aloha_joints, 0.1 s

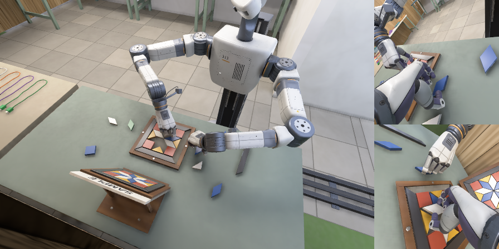R joints 80 49 -81 107 84 -56 0, 537 -114 32, 0 0 -100, 54 84 0, 15, tips 17 26 107, 17 66 109, 7 45 63, -10 43 56, -22 42 51. L joints 82 29 -84 81 117 -77 -69, 528 48 22, 0 1 -100, 46 89 0, 23, tips 16 -20 106, 16 -73 108, 7 -44 74, -9 -40 66, -21 -39 59. Torso joints 608. Base. Camera 972 234 786, -54 -31 -78, -53 85 3
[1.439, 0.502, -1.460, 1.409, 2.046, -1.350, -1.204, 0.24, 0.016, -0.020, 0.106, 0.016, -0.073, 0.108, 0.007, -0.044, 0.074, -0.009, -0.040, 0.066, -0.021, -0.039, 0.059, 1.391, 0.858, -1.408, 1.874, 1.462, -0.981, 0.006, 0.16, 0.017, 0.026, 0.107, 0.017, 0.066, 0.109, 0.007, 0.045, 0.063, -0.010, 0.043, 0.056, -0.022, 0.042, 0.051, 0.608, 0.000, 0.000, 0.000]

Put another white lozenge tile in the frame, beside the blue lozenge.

[1.433, 0.508, -1.462, 1.419, 2.035, -1.333, -1.199, 0.24, 0.016, -0.020, 0.107, 0.016, -0.073, 0.108, 0.007, -0.044, 0.073, -0.009, -0.040, 0.066, -0.021, -0.039, 0.059, 1.379, 0.858, -1.400, 1.854, 1.498, -0.974, -0.018, 0.00, 0.017, 0.032, 0.104, 0.018, 0.058, 0.105, 0.007, 0.045, 0.063, -0.010, 0.044, 0.056, -0.022, 0.042, 0.051, 0.608, 0.000, 0.000, 0.000]
